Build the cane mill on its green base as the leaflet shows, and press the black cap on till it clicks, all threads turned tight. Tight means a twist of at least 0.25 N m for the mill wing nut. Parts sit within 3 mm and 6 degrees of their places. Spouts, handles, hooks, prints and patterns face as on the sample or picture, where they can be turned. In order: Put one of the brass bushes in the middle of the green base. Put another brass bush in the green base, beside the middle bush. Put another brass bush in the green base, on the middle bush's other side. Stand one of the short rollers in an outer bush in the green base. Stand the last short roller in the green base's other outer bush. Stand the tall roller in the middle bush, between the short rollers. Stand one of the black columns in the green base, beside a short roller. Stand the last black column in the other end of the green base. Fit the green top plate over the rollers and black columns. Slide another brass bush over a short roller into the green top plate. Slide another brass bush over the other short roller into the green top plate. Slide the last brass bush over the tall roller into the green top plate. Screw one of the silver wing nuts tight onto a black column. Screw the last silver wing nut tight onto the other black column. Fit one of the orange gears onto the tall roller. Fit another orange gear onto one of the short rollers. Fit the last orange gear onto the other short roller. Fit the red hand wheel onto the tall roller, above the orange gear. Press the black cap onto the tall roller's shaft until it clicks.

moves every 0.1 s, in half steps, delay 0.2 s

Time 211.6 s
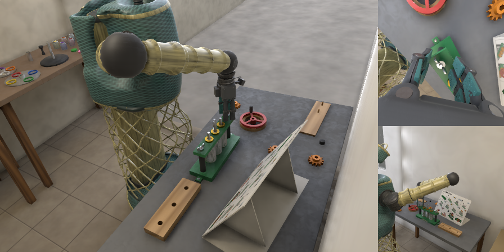C536 R522677512499600501531501405048e452571427

hold
R498500501500502500460
R498500501500500500460
R500500500500500500460
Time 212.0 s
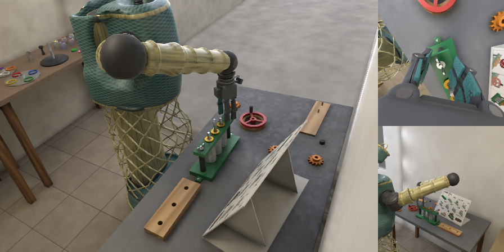C536 R522677512499600501535501406043e452571427

R501500502500500500475
hold
hold
R498500501500524500500
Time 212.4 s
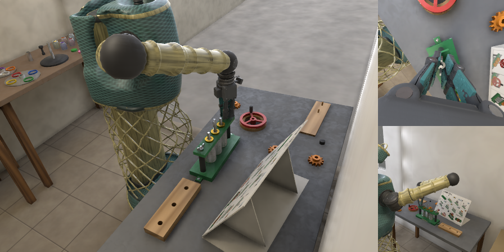C536 R522677512500600501535501406012e452570427

R498500501500564500500e501492504
R500500500500592500500
R500500500500600500500e504486507
R500500500498602501500
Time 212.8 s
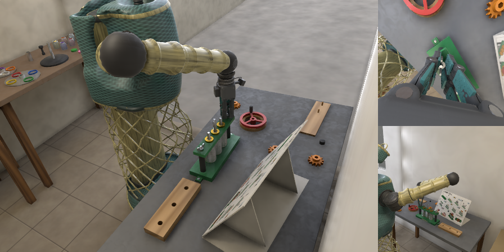C536 R522677512500600501496501400012e452568428

R500500500500602500500e502486509
R500500500500602500500e501488507
R500498500501602502500
R500498500500602503500e505482509
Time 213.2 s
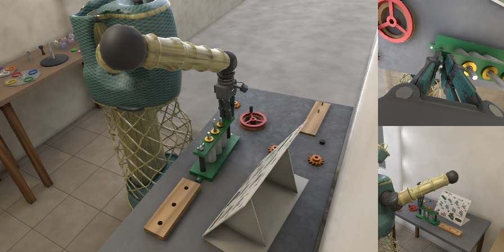C536 R522677512500600501428501430012e453565429

R500498500498602501500
R500498500498602501500e505484509
R500498500498604501500
R500498500500606500500e503478513
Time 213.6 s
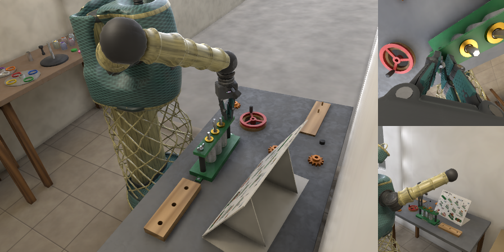C536 R522677512500600501400500498012e453562432

R500498500500606500500
R500498500501606502500e504478515
R500498500501606502500e503480513
R500498500500608500500e504478515
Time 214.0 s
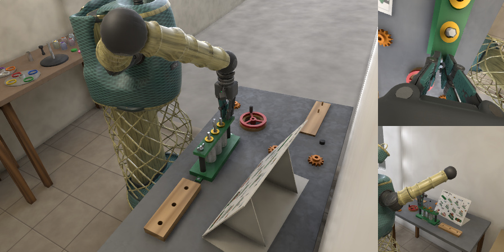C536 R522677512500600501428499570012e454556435

R500498500500608500500
R500498500501606502500e504474517
R500498500501606502500e504474517
R500498500500608500500e504472520
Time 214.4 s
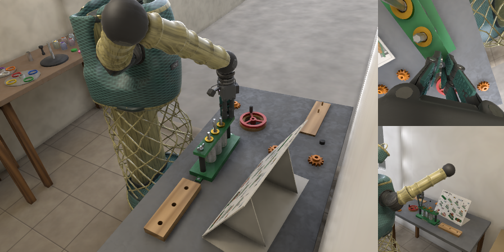C536 R522677512500600501500499600012e456551438

R500498500500608500500
R500498500500606500500e505468525
R500498500500606500500
R500498500500608500500e509466529
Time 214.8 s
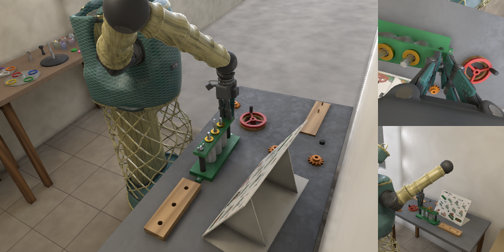C536 R522677512500600501571500570012e457544444

R500496500500608500500
R500496500500606500500e509462536
R500496500500606500500
R500496500500600500500e510462541
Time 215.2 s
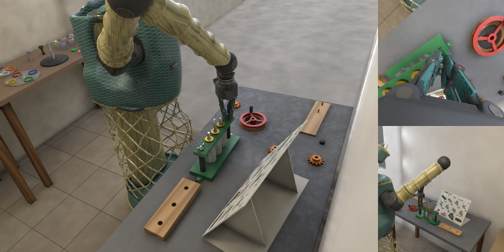C536 R522677512500600501600500498012e460536451

R500496500500562500500
R500496500500522500500
hold
hold
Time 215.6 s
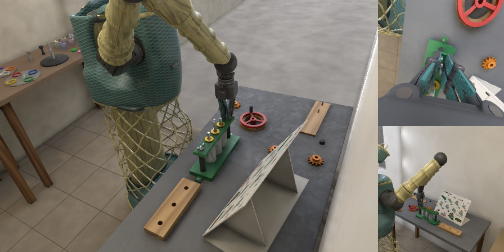C536 R522677512500600501588501452012e461531457

R500496500500500500536
hold
hold
hold
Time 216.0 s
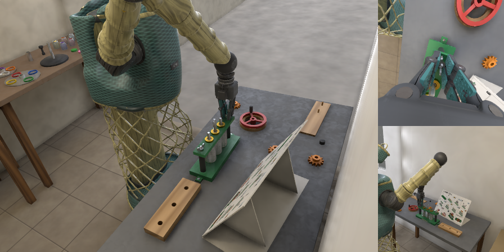C536 R522677512500600501588501452033e461531457

R500500500500492500500
R500500500500456500500e493520479
R500500500500416500500e489536462
R500500500500398500500e489544455
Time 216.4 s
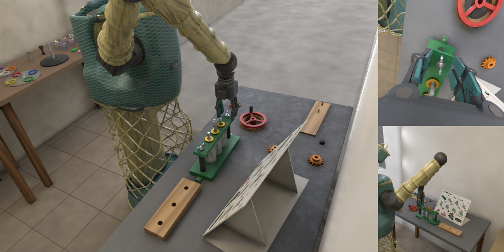C536 R522677512500600501593501464048e460533455

R500502500500394500500e490542459
R500502503500394500500e491540464
R500500503500394500500e490538466
R500500500500394500500e491536471
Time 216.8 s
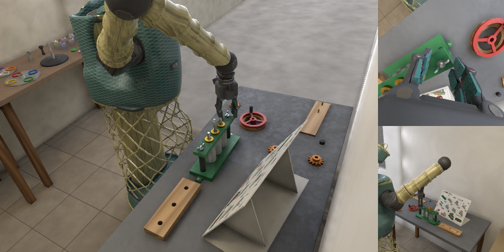C536 R522677512500600501592500540048e458541446

R500500500500392500500e491534474
R500500503500392500500e492532475
R500500500500394500500e494530477
R500500500500394500500e495528478
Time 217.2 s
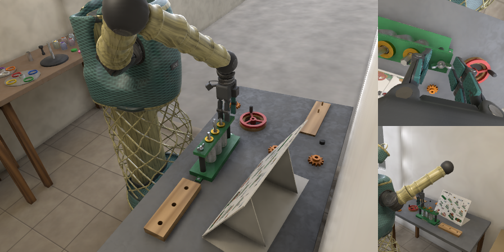C536 R522677512499600501535499594048e456549440

R500500500500394500500e495528481
R501500502500394500500
R500500503500394500500e496528483
R500498503500394500500
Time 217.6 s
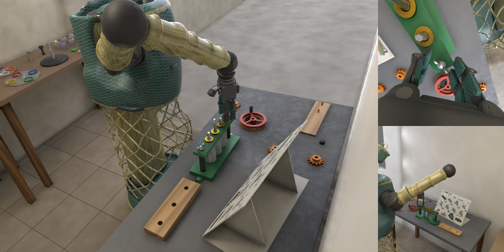C536 R522677511499600501458499591048e455554436

R500500500502394499500e493524485
R500500500502394499500e493524485
R500500500500394500500e496524485
R500500500500394500500
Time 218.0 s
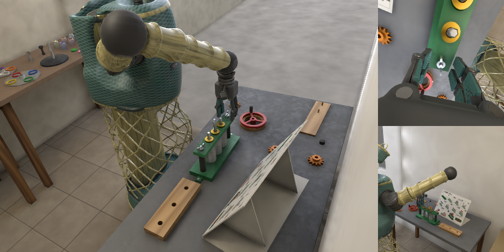C536 R522677512499600501403499524048e454560433

R500500500500398500500e497520490
R498500501500398500500
R500500503502398499500e497520490
R501500502502398499500
